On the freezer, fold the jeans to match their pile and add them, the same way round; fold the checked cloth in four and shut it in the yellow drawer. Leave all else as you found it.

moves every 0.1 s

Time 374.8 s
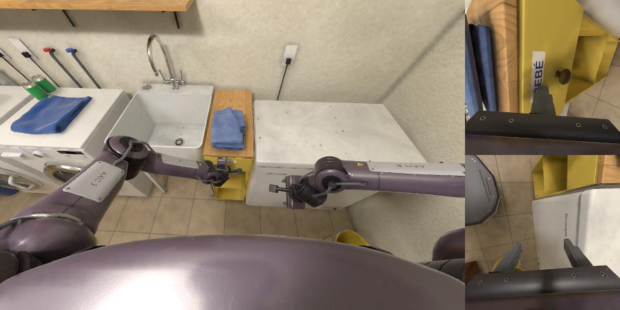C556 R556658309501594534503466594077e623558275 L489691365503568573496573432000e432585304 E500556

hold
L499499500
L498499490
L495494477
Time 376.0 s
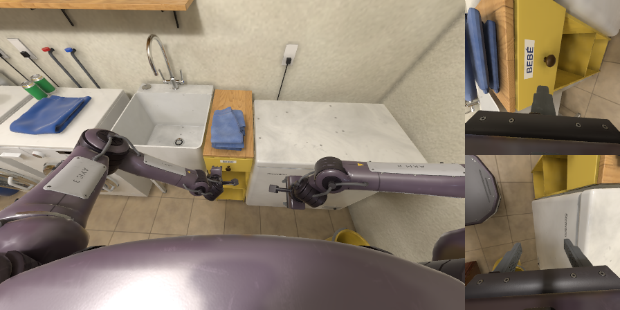C556 R556658309500594534503466594077e623558273 L484684347503568573497573432000e422579303 E500556

L483483474493501498540
L480479472493501498540
L479479473493501499540
L478479475492500499540e464489481
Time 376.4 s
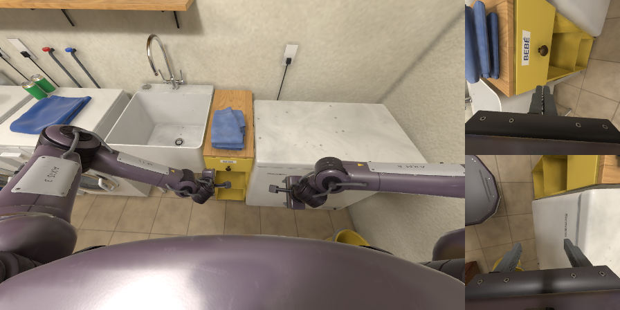C556 R556658309500594534503466594077e623558274 L476676336506575565497566425009e409571300 E500556

L477480476492500499540e462491476
L476481477492500500540
L474482477491500501539
L472483477491499502500
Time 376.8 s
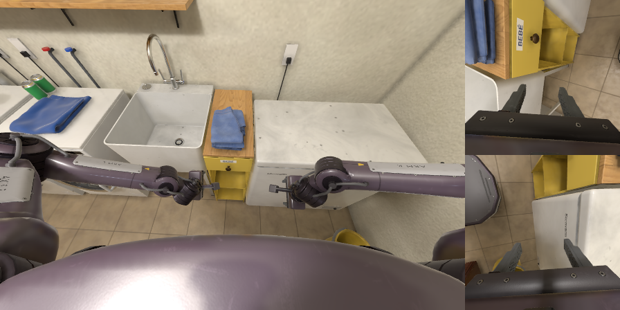C556 R556658309500594534503466594077e623558274 L466667326506583555498555417066e393566289 E500556

L471483478490499502500
L470484479490499502500
L470485480490499502500e483483479
L476489485492499502500
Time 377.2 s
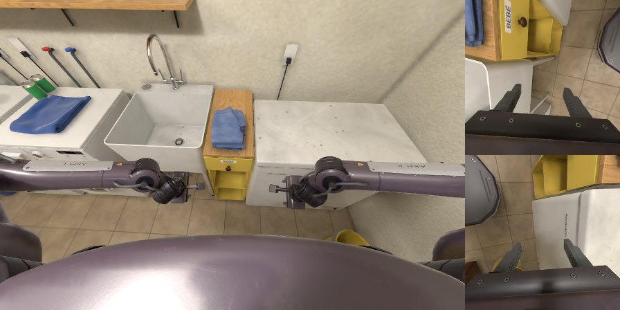C556 R556658309501594534503466594077e623558274 L453660317503591542497542409077e383560278 E500556

L483493490495499502500
R500500499 L491496495497499501500
hold
hold
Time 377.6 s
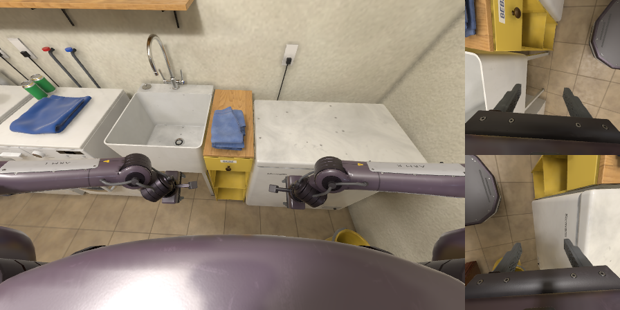C556 R556658309501594534503466594077e623558274 L449658314501593537498537407077e380558274 E500556

hold
hold
hold
hold
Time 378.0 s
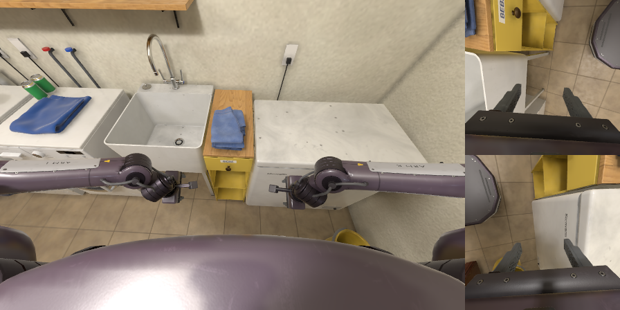C556 R556658309501594534503466594077e623558274 L449658314501593537498537407077e381558275 E500556

L500500499
hold
hold
hold
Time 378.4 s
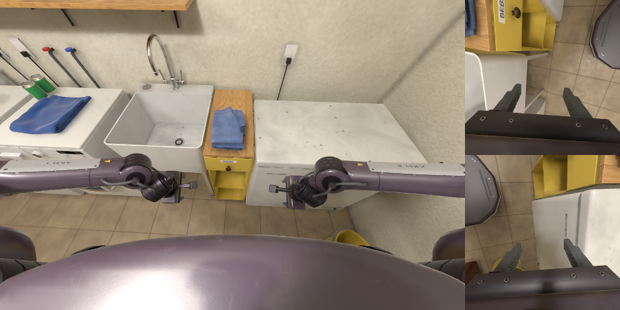C556 R556658309501594534503466594077e623558274 L449658314501593537498537407077e381558275 E500556

done
